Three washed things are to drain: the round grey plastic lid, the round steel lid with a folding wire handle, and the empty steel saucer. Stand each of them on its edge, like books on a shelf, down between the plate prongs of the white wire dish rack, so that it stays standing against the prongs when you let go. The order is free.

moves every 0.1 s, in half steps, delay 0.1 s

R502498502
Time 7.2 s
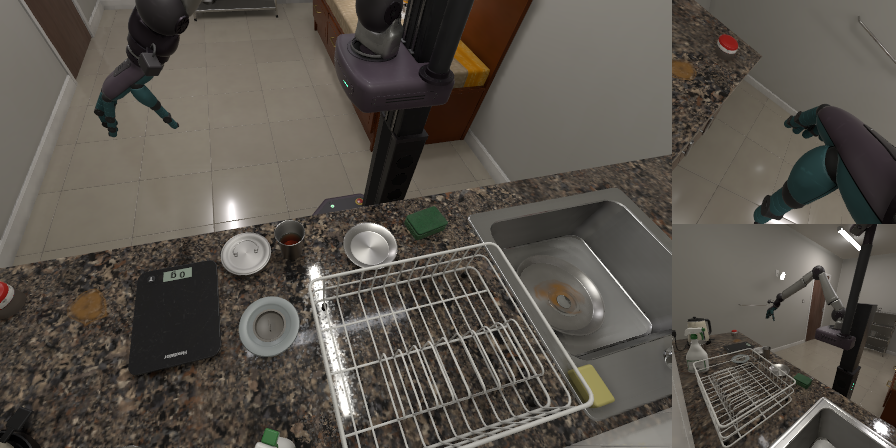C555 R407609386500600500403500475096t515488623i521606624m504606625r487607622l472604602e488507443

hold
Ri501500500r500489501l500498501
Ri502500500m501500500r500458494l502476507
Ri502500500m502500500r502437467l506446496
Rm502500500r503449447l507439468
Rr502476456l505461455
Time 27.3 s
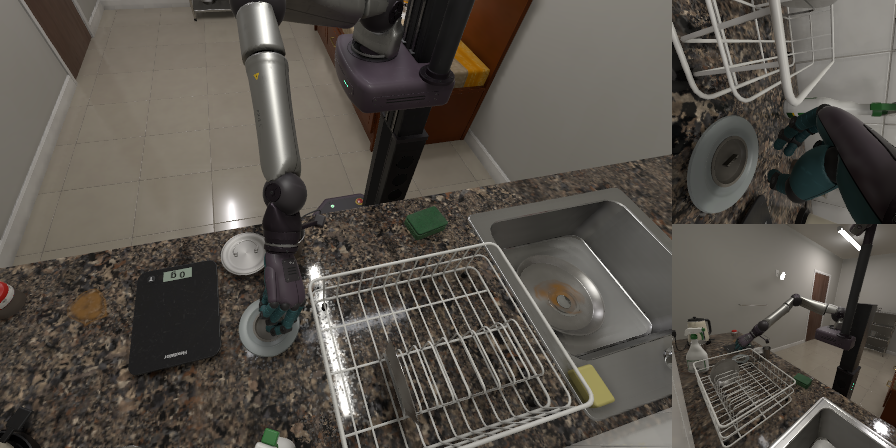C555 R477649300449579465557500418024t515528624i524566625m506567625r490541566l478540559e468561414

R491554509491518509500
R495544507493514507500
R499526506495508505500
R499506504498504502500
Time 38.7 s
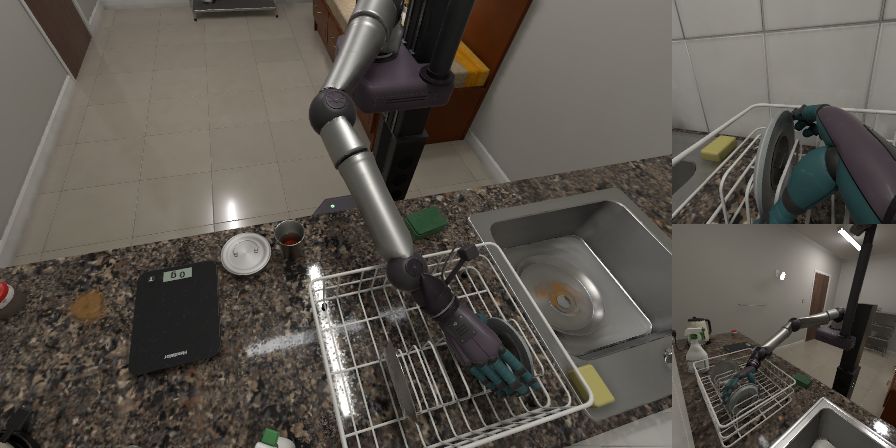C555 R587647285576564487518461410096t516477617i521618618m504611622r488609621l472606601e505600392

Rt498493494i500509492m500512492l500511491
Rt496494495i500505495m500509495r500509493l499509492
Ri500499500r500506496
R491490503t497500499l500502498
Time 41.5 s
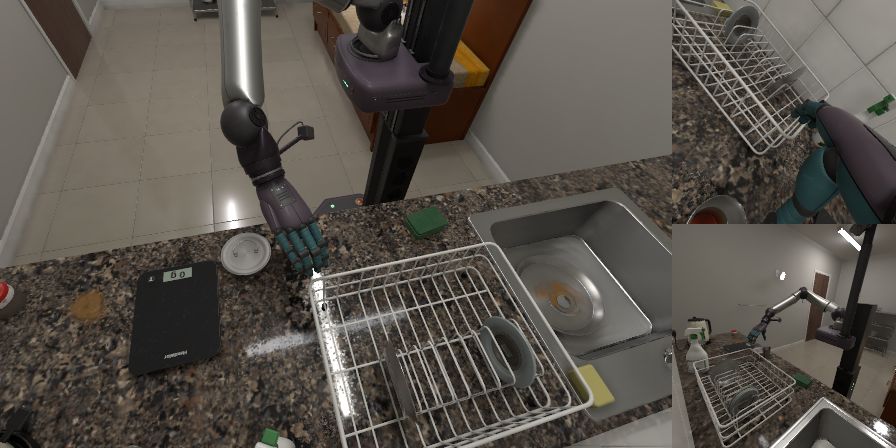C555 R488632333505599484560485421096t514473614i521620615m504622616r488622612l471618592e458544438

R408568545498492530500e480524525
R413576541496494526500
R417580538497496520500
R428576534498498514500
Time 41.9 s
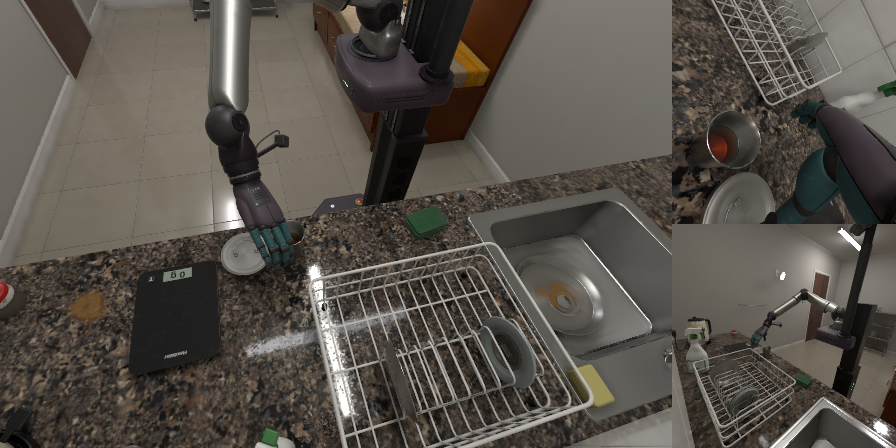C555 R471644340487597482566495425096t514473614i521620615m504622616r488622612l471618592e455548443

R444566526499498508500
R463544517
R484522510
hold
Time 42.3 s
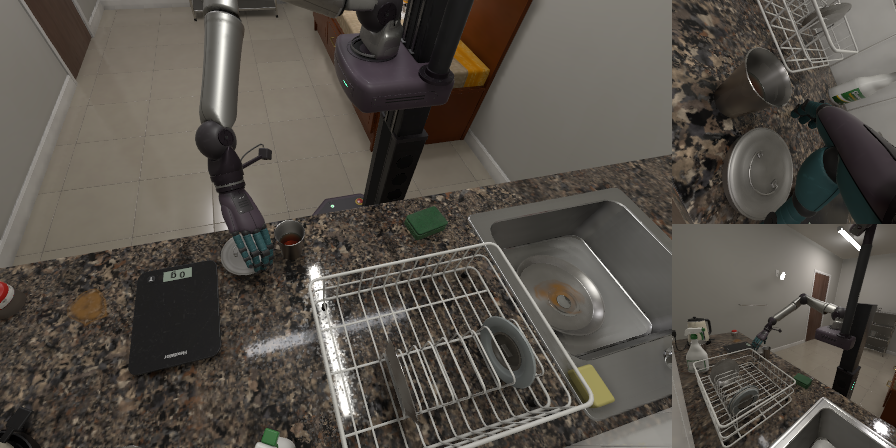C555 R459657345481596481567498426096t514473614i521620615m504622616r488622612l471618592e451557447

hold
R502502502
R502518500
R502534500
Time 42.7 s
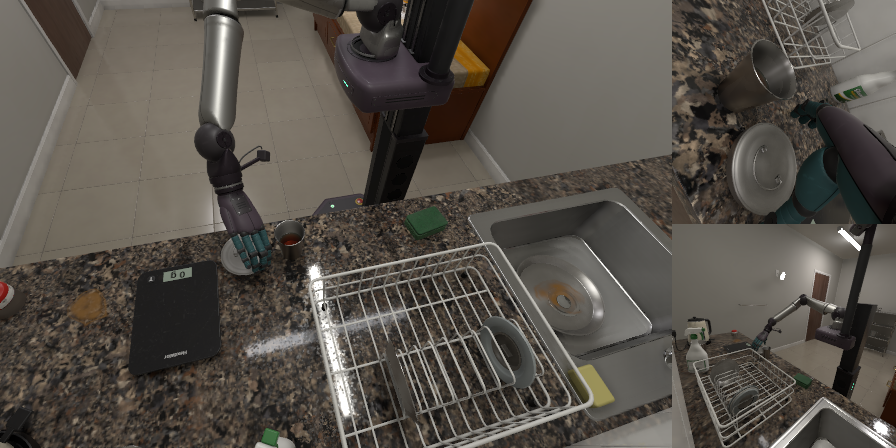C555 R458658345481596481567499426096t514473614i521620615m504622616r488622612l471618592e451558447

R502542502
R500540502
R502526502
hold
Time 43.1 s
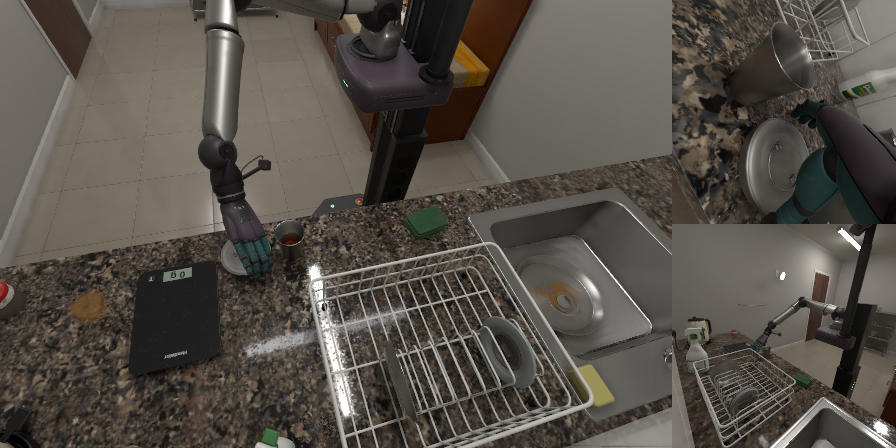C555 R458665345481596481567499426096t514473614i521620615m504622616r488622612l471618592e450564446

hold
Rt501502502i500495504m500493504r500494504l500495505
Rt501512507i500489507m500487508r500488508l500489509
Ri500488508m500488508r500488508l501489509
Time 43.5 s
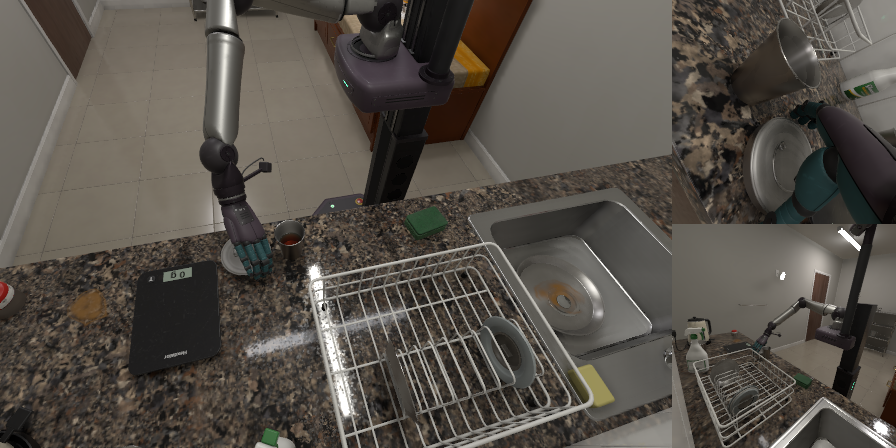C555 R458666345481596481567499426096t515474615i521618617m504618618r488619614l471615594e450565445

Rt500509505i500494503m500495503r500495503l501495503
Rt500499500i500498501r500495503l500496503
Rt500496497m500499499r500496502
Rt501500498i500497501m500497500
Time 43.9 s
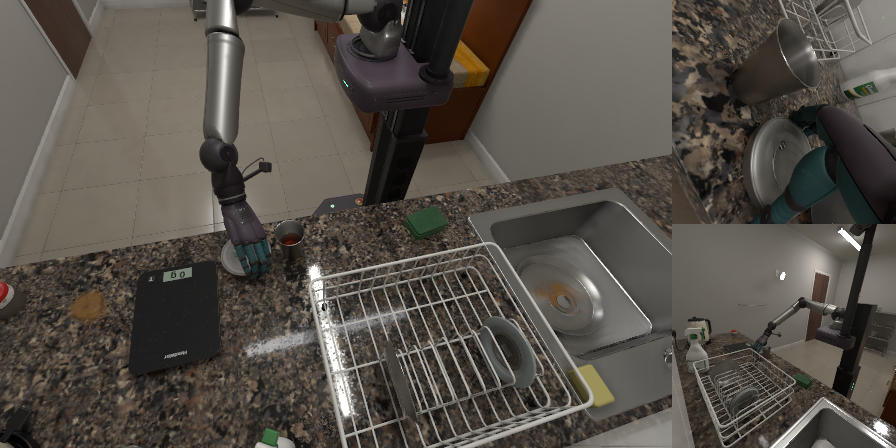C555 R458666345481596481567499426096t515481620i521611621m504611623r488609621l472605602e450565445

Rt500505501i500495502m500497501
R502498500t500505502
R506498489500494502500t500505502i500495502m500497502r500498500l500499501
R514498476500488502500t500505501i500494502m500495501r500497500
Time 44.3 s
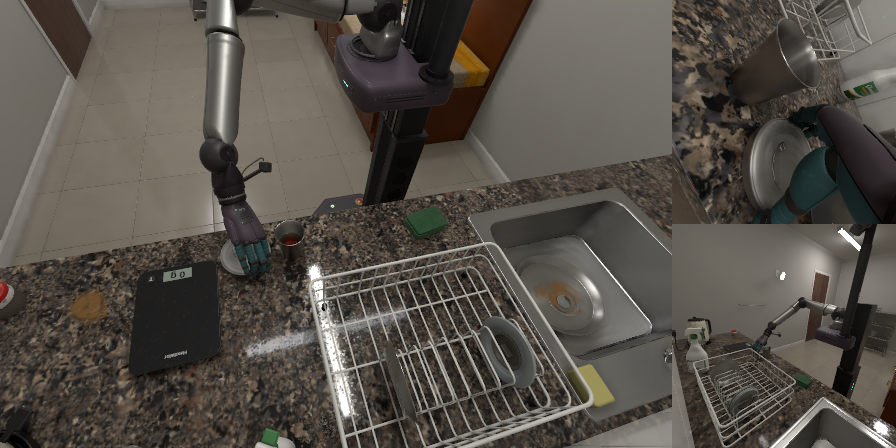C555 R458666345481596481567499426096t515483620i521609622m504609623r488607622l472604602e450565445

R520498461500480500500t500506502i500493503m500494502r500496500l501497502
R524500451500476500500t499506502r500499500
R526500445500474500500r500499500
R527500443500474500500m500496501
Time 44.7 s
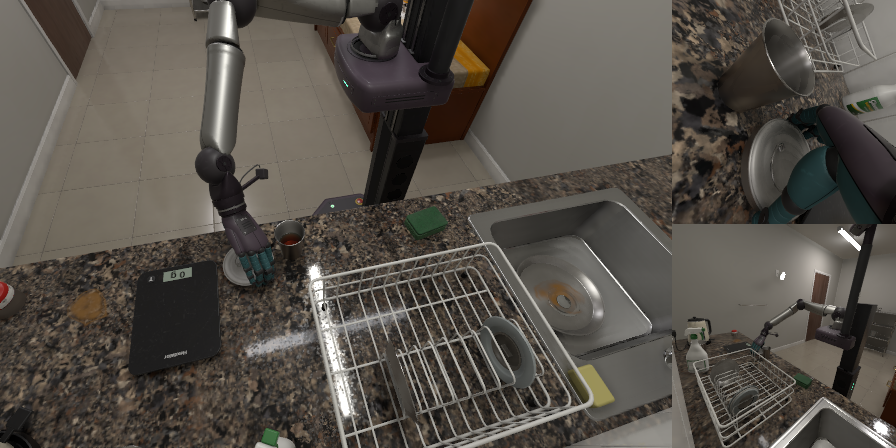C555 R462666337483596478576499435096t516483620i521608623m504607625r487605622l472601604e451569440

R529500442500474500500
R527500443500474502500t499504501i500494502m500497501
R523500453500478502500t500501500i500498501m500499500r500499500
R518500464498482502500t500499499i500501499m500501499r500501500l500501500
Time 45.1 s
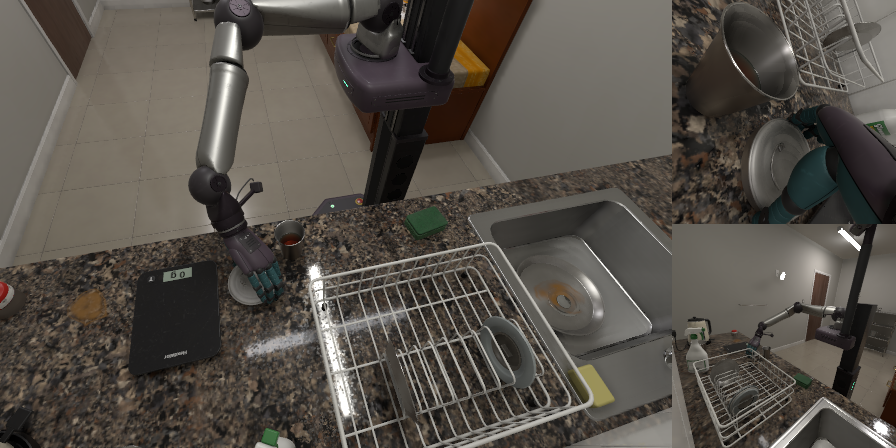C555 R466666326487596476585499448096t516483620i521609623m504608625r487605621l472601604e455575430

R511502479489490506500t500497498i500503498m500503498r500504499l500502499
R505502491478496511500t500496498i500505497m500505497r500506498l500504497
R502500500469500516500t502489494i500512491m500512492r500512493l499516489
R502498502465500515500t498492495i500509493
